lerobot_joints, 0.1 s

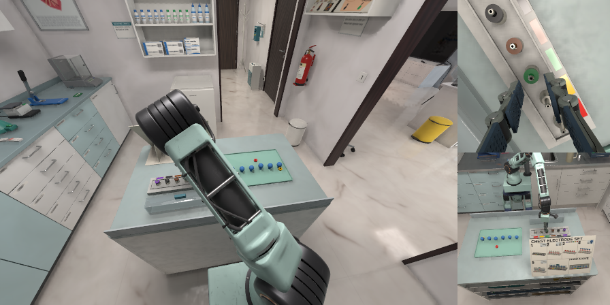R joints -42 48 -26 87 30 49 -70, 546 261 947, 3 7 -100, 97 -26 1, 33. Torso joints 430. Base. Camera 2 122 1572, 72 -11 -68, -16 -99 0
{"j1.pos": -42.5, "j2.pos": 48.0, "j3.pos": -25.8, "j4.pos": 86.7, "j5.pos": 30.0, "j6.pos": 49.1, "j7.pos": -70.1, "grip.pos": 24, "t1.pos": 429.7, "forward.pos": 0.0, "left.pos": 0.0, "turn_left.pos": 0.0}

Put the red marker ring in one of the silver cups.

{"j1.pos": -39.7, "j2.pos": 46.6, "j3.pos": -27.4, "j4.pos": 87.9, "j5.pos": 29.9, "j6.pos": 50.2, "j7.pos": -74.9, "grip.pos": 27, "t1.pos": 430.7, "forward.pos": 0.0, "left.pos": 0.0, "turn_left.pos": 0.0}
